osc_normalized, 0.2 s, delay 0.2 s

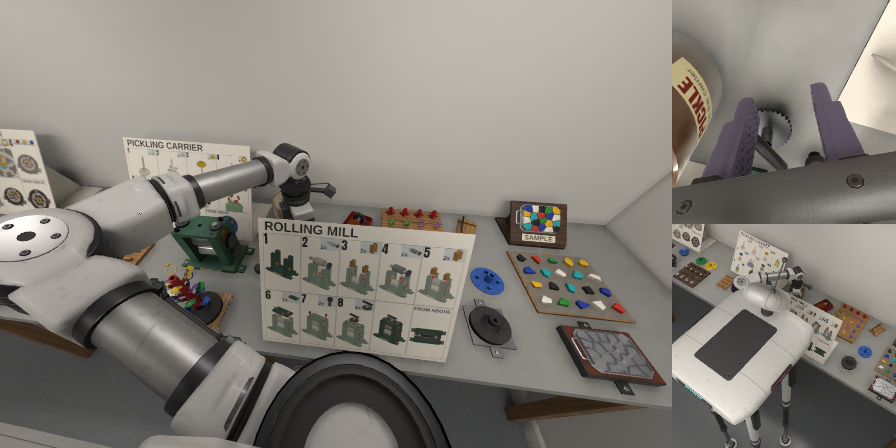R 665 172 983, 1 0 -100, -84 -55 -1, 40. Base. Head 9 46. Camera 250 12 1458, 69 10 -72, 15 -99 0

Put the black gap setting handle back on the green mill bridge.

[-0.015, 0.179, -0.005, -0.003, -0.001, 0.212, 0.28, 0.000, 0.000, 0.000, 0.000, 0.000]
